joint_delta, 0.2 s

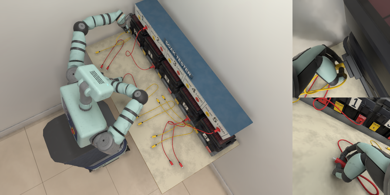R joints 122 4 -89 107 -160 109 -64, 364 194 1, 6 33 -94, 98 -17 0, 2, tips 17 28 90, 18 47 91, 5 38 53. L joints 117 87 -116 69 -90 74 -93, 624 512 53, 35 -50 -79, 11 -81 57, 0, tips 10 -30 89, 15 -47 92, 6 -38 52. Torso joints 110. Base. Camera 207 -456 1265, 20 32 -93, 87 -49 2

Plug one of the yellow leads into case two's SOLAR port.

R499501500500500499500498t501510496i500490494m500500500 L500489502486503505493499t508478486i506522483m500500500 B500500500
